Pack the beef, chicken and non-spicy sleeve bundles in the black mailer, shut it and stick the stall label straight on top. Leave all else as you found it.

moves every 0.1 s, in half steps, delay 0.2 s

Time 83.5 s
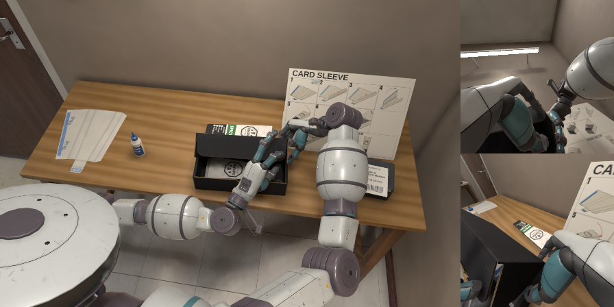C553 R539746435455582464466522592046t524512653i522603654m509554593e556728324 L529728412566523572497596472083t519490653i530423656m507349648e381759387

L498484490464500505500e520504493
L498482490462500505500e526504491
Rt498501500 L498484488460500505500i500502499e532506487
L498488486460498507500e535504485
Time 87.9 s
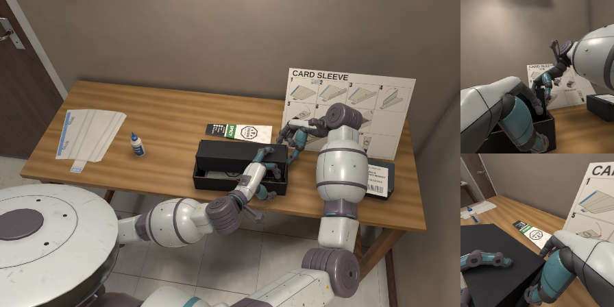C553 R539746435455582465467521592049t523511654i521607655m509554593e556728323 L528745404562571534490550414081t519490653i534430649m506347647e388770372

Rt497501499i502490500 L502514492478502495500m495518506
Ri502490500 L503514484472504493500m496518506
L501514480470504491500
Rt497502500i501492500 L501516482468506489500m498519506
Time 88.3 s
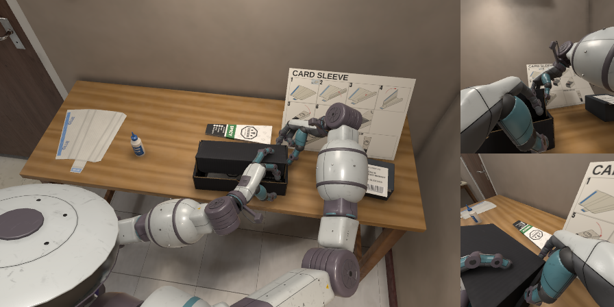C553 R539746435455582464467522592049t523511653i521605655m509554593e556728323 L528745402563571531490548413081t519490653i533432648m506346647e387771371

Ri501494500 L500518486468506487500m499519506e485512481
L500516490470506487500m500519506e482510485
Ri500496500 L500518490474506487500m501519507e485510483
Rt497503501i500497500 L500522490480504489500m502519506e483512481
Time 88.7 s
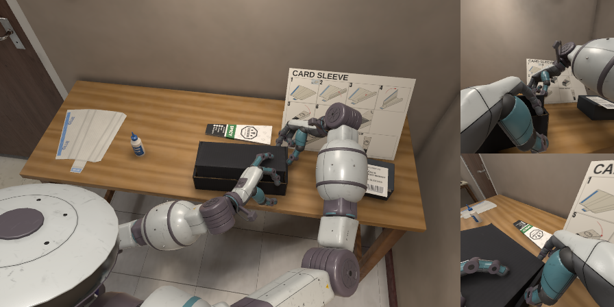C553 R539747435455582464467522592047t523510653i522601655m509554593e556728324 L528746398570569520490537407082t519490653i533432648m505344646e385773367

Rt497504501 L500526490488504492500m502514505
Rt497505501i500499500 L500528490492504492500m501506503
Ri499500500 L500526492m498497500
Ri500501500 L502520496494502498500m494490497
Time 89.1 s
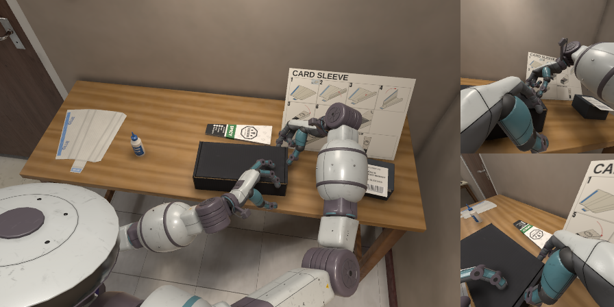C553 R539747435455582464467522592047t523510653i522600655m509554593e556728323 L527749395576564511490528405078t519490653i534426650m509357650e381775363

R500510498i500501500 L504514500m488487495
R502498502i500501500 L504496502m487487494
R506484504 L502478500m487493495
R508468506i500501500 L500460496m491502499e520492513
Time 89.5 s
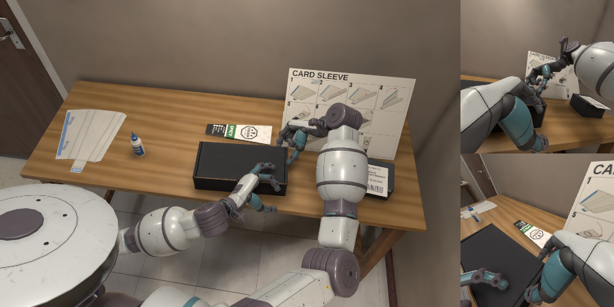C553 R539746434455582464466522592046t523512654i522602655m509554593e556728323 L527751394578562510490529405084t519490653i534426650m509346647e378777361

R510456506t500500499 L498450492t499502500m501509504e521490517
R508458506t501498500i500502500 L498454492t498506500m507508506e520490515
R506472504i500501500 L500466494t498508500m508505505e516494509
R502486504t501498500 Lt498508500e510498504
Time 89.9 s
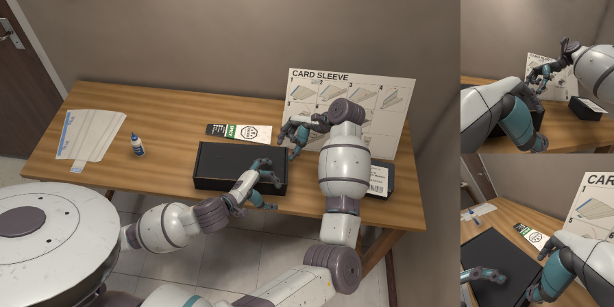C553 R541741435455582465467521592044t521514654i522603655m509554593e557725325 L527744393578562509489526404085t519490653i534426650m497343645e382775363

L500496500m503501502
R500502500 L500500500t499503500m501500501
Lt499502500
hold
